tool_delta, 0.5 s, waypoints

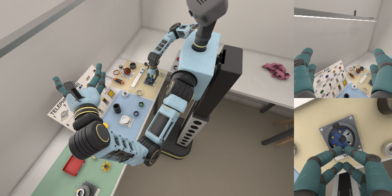R 44 883 788, -1 100 0, 67 0 74, 1, tips 19 -8 131, 19 9 131, -19 6 131, -19 -7 131. L -211 333 303, -37 7 93, 93 -6 37, 112, tips 19 66 131, 19 -66 131, -19 -66 131, -19 66 131. Base. Camera 937, 0 83 56, 100 0 0

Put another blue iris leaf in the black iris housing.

R491502512500499483499t500504499i500494498m500496499r500504499 L500500500500500500500 B500500500
